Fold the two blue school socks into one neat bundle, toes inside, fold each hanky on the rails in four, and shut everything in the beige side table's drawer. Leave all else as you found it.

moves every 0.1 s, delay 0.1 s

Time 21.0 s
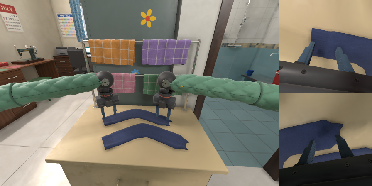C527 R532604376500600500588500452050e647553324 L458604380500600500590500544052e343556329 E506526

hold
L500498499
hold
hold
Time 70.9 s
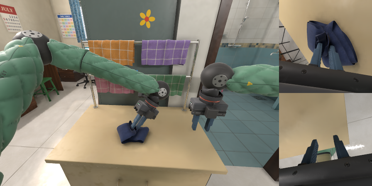C527 R560584334500600500599500489038e675529284 L494600354446581478575559531018e407509356 E506526

L506499502
L508500502
L510500502
L511500502
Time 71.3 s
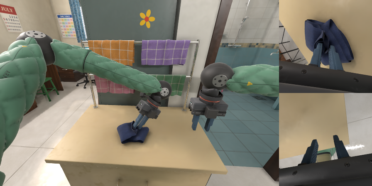C527 R560584334500600500599500489038e675529284 L497600355446581477575559531018e410510357 E506526

L511499502
L510497502500500499500
L509494502502500496500
L508491501503500494503
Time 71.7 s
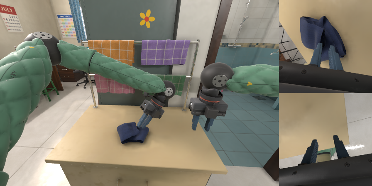C527 R560584334500600500599500489038e675529284 L502600356446581477575558531018e413510358 E506526

L505489500503500493503
L501490499503500493505
L498487499504500491500
L496483499504500489504
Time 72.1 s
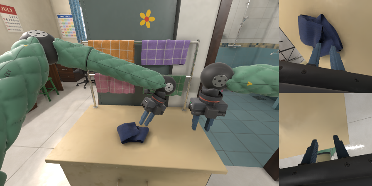C527 R560584334500600500599500489038e675529284 L504596356455587482581549533023e407508356 E506526

L493480498505501487500e469496489
L489479496505501486504
L481477493505502487500
L474476491505503487504
